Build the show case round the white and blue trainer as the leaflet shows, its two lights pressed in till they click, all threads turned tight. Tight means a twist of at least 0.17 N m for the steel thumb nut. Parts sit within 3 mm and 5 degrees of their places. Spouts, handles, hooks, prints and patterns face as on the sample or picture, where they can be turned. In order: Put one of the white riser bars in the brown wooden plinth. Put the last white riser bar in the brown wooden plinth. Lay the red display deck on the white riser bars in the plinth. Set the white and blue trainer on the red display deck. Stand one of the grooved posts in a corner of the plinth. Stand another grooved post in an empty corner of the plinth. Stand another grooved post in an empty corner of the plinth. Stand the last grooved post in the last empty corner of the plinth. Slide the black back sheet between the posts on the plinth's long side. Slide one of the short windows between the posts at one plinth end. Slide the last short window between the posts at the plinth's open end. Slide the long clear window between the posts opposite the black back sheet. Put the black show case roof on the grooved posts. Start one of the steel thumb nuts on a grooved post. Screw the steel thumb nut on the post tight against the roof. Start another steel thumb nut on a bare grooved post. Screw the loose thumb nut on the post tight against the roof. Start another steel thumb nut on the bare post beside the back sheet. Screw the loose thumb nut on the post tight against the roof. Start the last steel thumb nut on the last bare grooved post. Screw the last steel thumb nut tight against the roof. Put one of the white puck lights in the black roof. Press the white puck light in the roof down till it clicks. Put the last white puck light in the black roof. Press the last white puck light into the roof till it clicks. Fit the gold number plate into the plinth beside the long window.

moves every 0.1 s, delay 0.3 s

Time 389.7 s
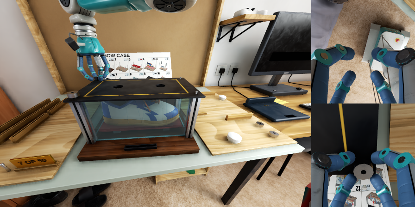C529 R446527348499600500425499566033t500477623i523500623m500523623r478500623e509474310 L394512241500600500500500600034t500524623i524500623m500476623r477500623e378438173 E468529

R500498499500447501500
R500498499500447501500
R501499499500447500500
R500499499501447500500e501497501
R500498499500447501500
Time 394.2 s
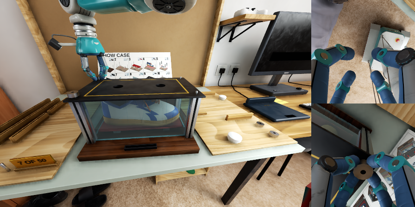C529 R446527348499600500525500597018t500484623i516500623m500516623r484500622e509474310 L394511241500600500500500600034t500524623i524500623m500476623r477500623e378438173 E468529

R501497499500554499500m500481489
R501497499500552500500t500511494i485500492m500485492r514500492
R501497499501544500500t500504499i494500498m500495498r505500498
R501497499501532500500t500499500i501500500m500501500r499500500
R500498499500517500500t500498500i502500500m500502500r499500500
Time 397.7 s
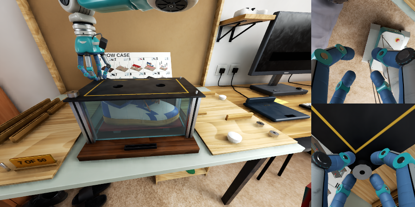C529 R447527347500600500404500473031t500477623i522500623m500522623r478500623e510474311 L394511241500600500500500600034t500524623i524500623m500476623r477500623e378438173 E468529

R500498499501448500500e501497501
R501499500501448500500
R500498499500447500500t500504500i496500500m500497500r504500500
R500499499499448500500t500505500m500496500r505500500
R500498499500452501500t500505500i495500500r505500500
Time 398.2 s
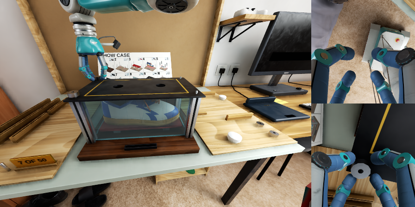C529 R447527347499600500470500405031t500477623i522500623m500522623r478500623e510474311 L394511241500600500500500600034t500524623i524500623m500476623r477500623e378438173 E468529

R501498499500470501500t500499500i495500500m500496500r505500500
R501499499500489500500t500499500i499500500m500496501r505500500
Ri501500500m500496501r501500500
Rm500495500
R501498500500498500500m500494499
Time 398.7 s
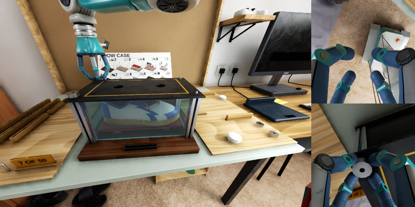C529 R447527347499600500550501413025t500481624i519500623m500518623r482500623e510474312 L394512241500600500500500600034t500524623i524500623m500476623r477500623e378438173 E468529

R501498500500489500500t500504498i494500497m500494497r506500497
R500499500500483500500t500510496i487500494m500487493r513500494
R500499500500497500500t500513494i481500491m500482489r518500490
R501498500501518500500t500514493i479500489m500479487r520500489
R501498500501536500500t500515492i477500487m500477485r522500487
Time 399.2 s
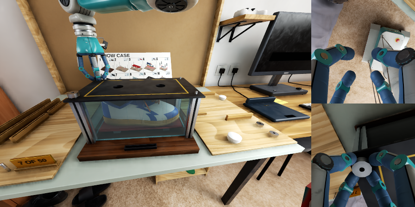C529 R447527347499600500560500420021t500480623i519500623m500514624r484500623e510474311 L394512241500600500500500600034t500524623i524500623m500476623r477500623e378438173 E468529

R501498500500548500500t500516492m500477485
R501498500500553500500t500517491i475500485m500474483r525500484e500497500
R501498500500554500500t500519489i473500483m500473481r527500482
R502497500500554500500
R502497499500554500500
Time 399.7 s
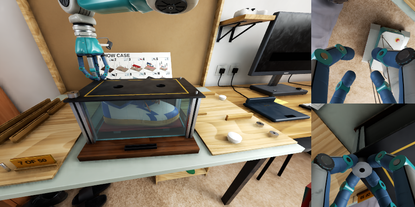C529 R446527347499600500523501403018t500482623i517500622m500513623r486500622e510474311 L394512241500600500500500600034t500524623i524500623m500476623r477500623e378438173 E468529

R503498499500555499500
R503497499499554499500
R503497498499554499500
R503497498500554500500
R503497497500554500500
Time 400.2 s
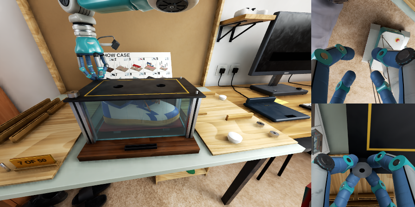C529 R446527347499600501429500429017t500482622i516500622m500513623r486500622e510474311 L394511241500600500500500600034t500524623i524500623m500476623r477500623e378438173 E468529

R503497497499554499500e502497500
R503497497499554499500
R503497496499554499500
R503497496499553500500
R502497495500554500500
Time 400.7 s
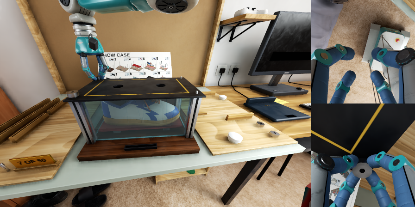C529 R446526348499600501403499523017t500483622i516500622m500513623r486500622e510473311 L394511241500600500500500600034t500524623i524500623m500476623r477500623e378438172 E468529

R502497495499553499500t500517490i473501483r527501482
R501497495499554500500i473501483r527501482
R501497495499554500500i473502482r527502482
R500497495499553500500i473502482r527502482
R500497495499553499500i473502482r527502482e499497496
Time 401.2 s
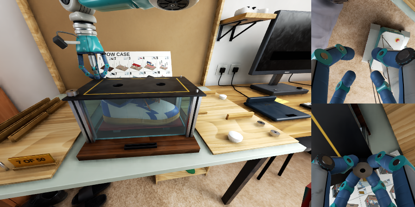C529 R447526348499600501459498591017t500483622i516500622m500513623r486500622e510473311 L394510241500600500500500600034t500524623i524500623m500476623r477500623e378438172 E468529

R499497495500554500500i473502482r527502482
R499497496500553500500i473502482r527502482
R499497496500553500500i473502482r527502482
R499497497500554500500i473502482r527502482
R499497497500552501500t500513493i479502488m500478487r521502488
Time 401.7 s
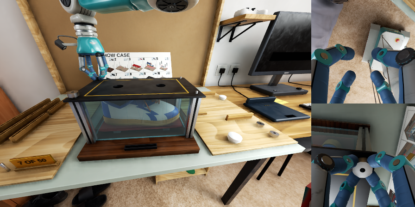C529 R447527348500600501564500577017t500483622i516500622m500513623r486500622e510474311 L394511241500600500500500600034t500524623i524500623m500476623r477500623e378438173 E468529

R499497497500542501500t500505498i492501497m500492496r508501497
R499497498500530500500t500499500i501500500m500501500r499500500
R499497498500517500500t500498500i502500500m500502500r498500500
Rt500497499i503500499m500503499r497500499
Ri502500499m500502499
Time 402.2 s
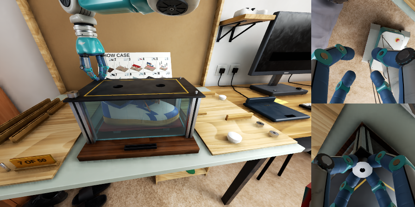C529 R447527348499600501600501500018t500482622i517500623m500513623r486500622e510475312 L394511241500600500500500600034t500524623i524500623m500476623r477500623e378438173 E468529

Rt500499500r498500500
R500499499500498500500t500501500
R501500500500492500500r499500500
R501500500500485500500t500500501m500505500r496500500
R501500500500479500500i501500500
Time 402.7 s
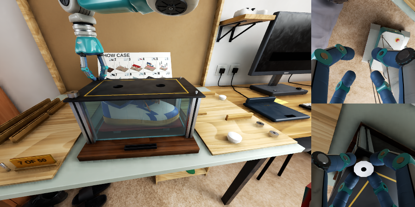C529 R446527347499600501598501479026t500479622i521500622m500518623r482500622e510475311 L394511241500600500500500600034t500524623i524500623m500476623r477500623e378438173 E468529

R500499499500473500500t500499501r497500501
R500498499500461500500t500499501i501500501r498500501
R501498499500451500500t500499500e501497501
R501498499500446501500t500499500
R501498500500446501500
